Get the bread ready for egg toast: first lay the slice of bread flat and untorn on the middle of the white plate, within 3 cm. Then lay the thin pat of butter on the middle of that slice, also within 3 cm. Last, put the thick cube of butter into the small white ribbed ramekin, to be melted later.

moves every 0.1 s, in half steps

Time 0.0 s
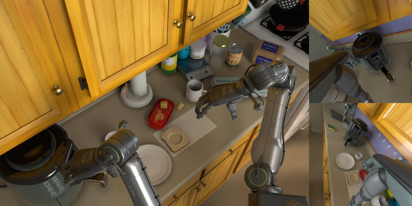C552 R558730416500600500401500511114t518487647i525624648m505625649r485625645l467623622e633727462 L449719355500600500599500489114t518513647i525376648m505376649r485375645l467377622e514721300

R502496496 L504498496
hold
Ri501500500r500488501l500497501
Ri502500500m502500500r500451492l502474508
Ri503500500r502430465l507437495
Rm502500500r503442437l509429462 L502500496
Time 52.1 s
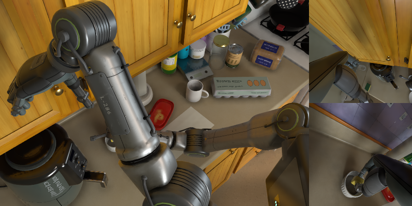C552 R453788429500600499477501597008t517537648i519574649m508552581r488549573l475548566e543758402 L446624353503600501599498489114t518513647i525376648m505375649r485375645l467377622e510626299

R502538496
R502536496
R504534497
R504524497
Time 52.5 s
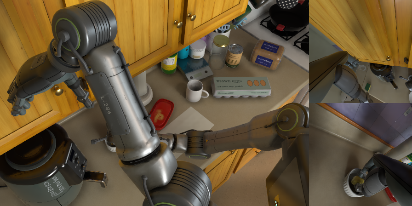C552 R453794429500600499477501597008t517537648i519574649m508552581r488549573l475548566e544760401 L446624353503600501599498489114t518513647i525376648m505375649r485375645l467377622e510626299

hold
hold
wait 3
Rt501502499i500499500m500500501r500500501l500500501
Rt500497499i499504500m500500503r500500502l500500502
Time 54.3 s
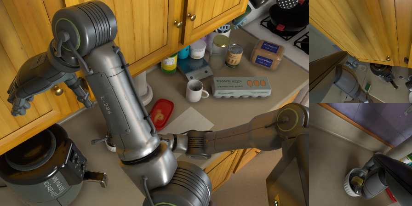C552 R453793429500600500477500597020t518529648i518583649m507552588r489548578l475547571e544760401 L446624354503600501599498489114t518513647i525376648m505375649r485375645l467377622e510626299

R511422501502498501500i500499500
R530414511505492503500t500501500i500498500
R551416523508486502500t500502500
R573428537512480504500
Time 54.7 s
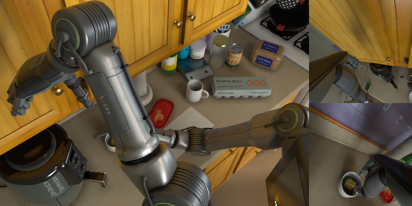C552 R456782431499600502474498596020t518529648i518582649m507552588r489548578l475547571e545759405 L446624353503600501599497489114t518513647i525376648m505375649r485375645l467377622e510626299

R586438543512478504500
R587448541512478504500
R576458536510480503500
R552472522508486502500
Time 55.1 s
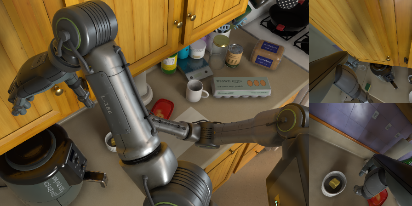C552 R468773438496600508463491592019t518530648i518582649m507552588r489548578l475547571e557762414 L446624354503600501599498489114t518513647i525376648m505375649r485375645l467377622e510626299

R529484510
hold
hold
hold
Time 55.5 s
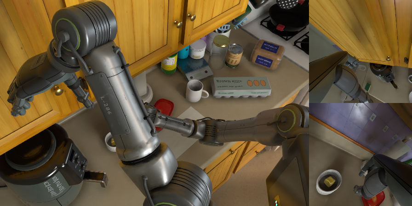C552 R472771439495599510460489591019t518530648i518582649m507552588r489548578l475547571e560763417 L446624353503600501599498489114t518513647i525376648m505375649r485375645l467377622e510626299

hold
hold
hold
hold
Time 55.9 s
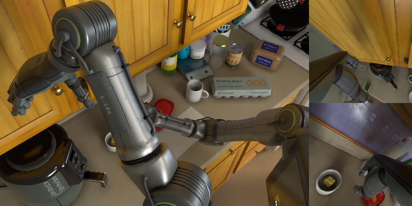C552 R472771440495599509460489591019t518530648i518582649m507552588r489548578l475547571e560763417 L446624354503600501599498489114t518513647i525376648m505375649r485375645l467377622e510626299

hold
hold
hold
hold
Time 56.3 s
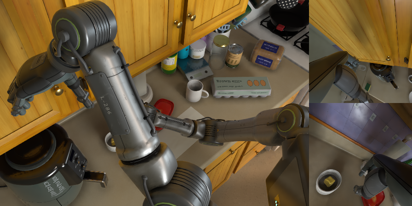C552 R472771440495599510460489591019t518530648i518582649m507552588r489548578l475547571e560763417 L446624353503600501599498489114t518513647i525376648m505375649r485375645l467377622e510626299

hold
hold
hold
hold
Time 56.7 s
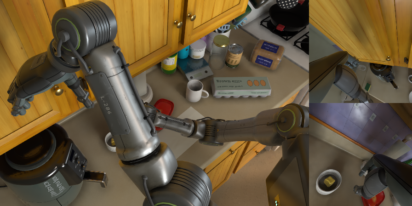C552 R472771440495599509460489591019t518530648i518582649m507552588r489548578l475547571e560763417 L446624354503600501599498489114t518513647i525376648m505375649r485375645l467377622e510626299

done
